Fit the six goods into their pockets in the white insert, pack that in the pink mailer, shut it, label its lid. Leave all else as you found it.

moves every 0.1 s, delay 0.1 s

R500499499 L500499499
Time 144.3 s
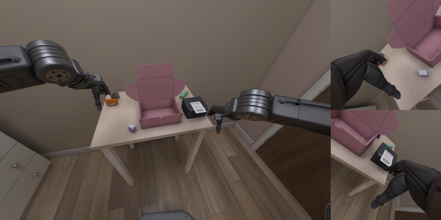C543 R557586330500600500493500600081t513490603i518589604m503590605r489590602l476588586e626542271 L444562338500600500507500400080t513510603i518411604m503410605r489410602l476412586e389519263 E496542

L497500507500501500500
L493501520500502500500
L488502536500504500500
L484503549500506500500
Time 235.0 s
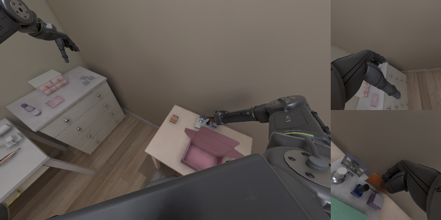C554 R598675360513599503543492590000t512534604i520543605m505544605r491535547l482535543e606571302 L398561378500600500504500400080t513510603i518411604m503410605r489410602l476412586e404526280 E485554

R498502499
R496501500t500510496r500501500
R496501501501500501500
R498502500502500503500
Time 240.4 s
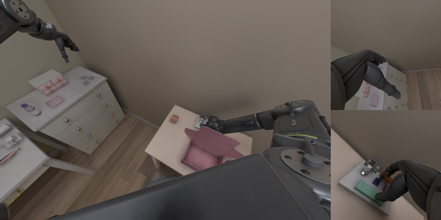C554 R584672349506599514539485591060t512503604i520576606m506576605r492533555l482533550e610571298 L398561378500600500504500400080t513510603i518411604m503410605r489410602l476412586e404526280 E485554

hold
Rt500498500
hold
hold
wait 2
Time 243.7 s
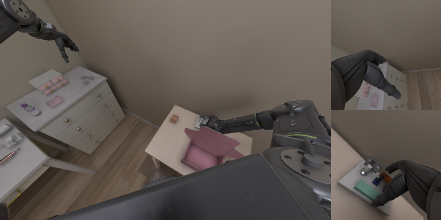C554 R585672349507599514539485591081t513492604i520587605m506587605r492533555l482533550e610571298 L398561378500600500504500400080t513510603i518411604m503410605r489410602l476412586e404526280 E485554

R501522502e485514508
R500526502e483517508
R501525502e484518506
R501523501e485517504
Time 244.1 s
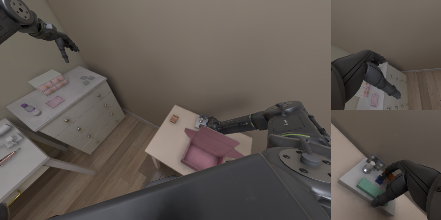C554 R585679350507599514539485591081t513492604i520587605m506587605r492533555l482533550e606575300 L398561378500600500504500400080t513510603i518411604m503410605r489410602l476412586e404526280 E485554

R501516500e489513503
hold
hold
hold
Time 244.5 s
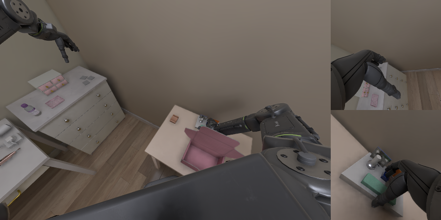C554 R585685350507599514539485591081t513492604i520587605m506587605r492533555l482533550e602580301 L398561378500600500504500400080t513510603i518411604m503410605r489410602l476412586e404526280 E485554

Rt500501501i500499501m499499500
Rt500508501i500497501m499495500
Rt500507501i500497501m500495500
R500500499t500501500i500499500m500495500
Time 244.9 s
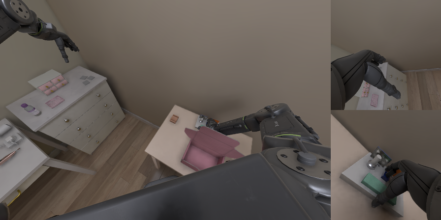C554 R585685350507599514539485591081t513493604i520587605m505586605r492533555l482533550e602580301 L398561378500600500504500400080t513510603i518411604m503410605r489410602l476412586e404526280 E485554

Rt500498500m500495500
Rm500495500
Rm500495500
Ri500498501m500499500
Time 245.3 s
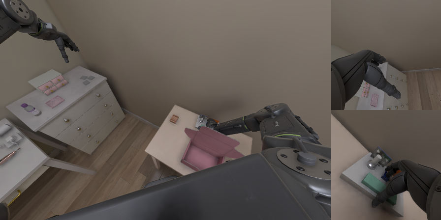C554 R585685350507599514539485591078t513492604i520587605m505579605r492533555l482533550e602580301 L398561378500600500504500400080t513510603i518411604m503410605r489410602l476412586e404526280 E485554

Rt500507502i499494501m500497500
Rt500518503i499489502m500492500r500500498l500500498
Rt501527503i499487502m500487499
Rt501526502m500486498r500500497l501500498
